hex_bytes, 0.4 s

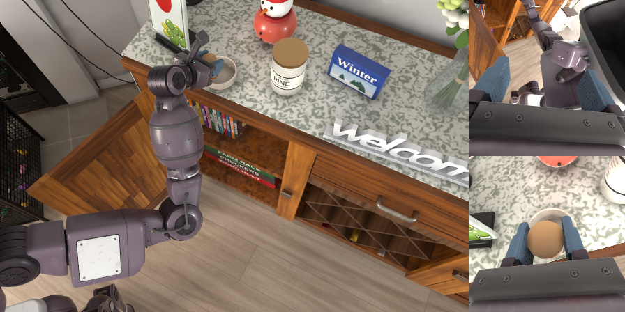R -102 798 631, 51 51 69, 80 0 -60, 40. L -945 617 274, 98 18 -1, 7 -42 -91, 94. Camera 1805, -5 91 41, 100 5 0

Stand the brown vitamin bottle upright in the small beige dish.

7547FD9E48008008009CF800800800800800800000
